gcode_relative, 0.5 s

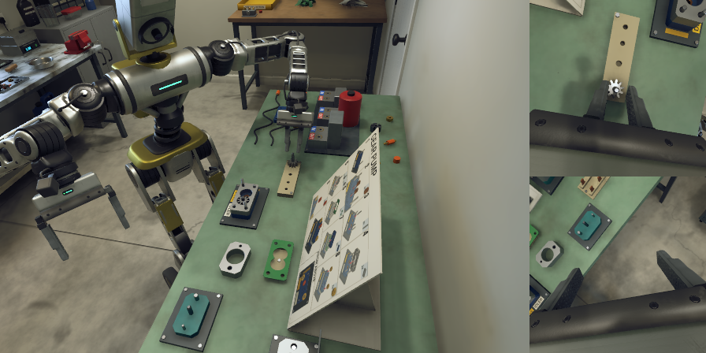R 438 -371 1064, 47 -2 -88, -6 -100 0, 110. L 371 250 932, 25 -37 -90, -83 -56 0, 27. Base. Camera 998 -364 1558, -60 47 -65, 65 76 -6

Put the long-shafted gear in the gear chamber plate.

T2 G91 G1 X0.1 Y-0.2 Z-24.2
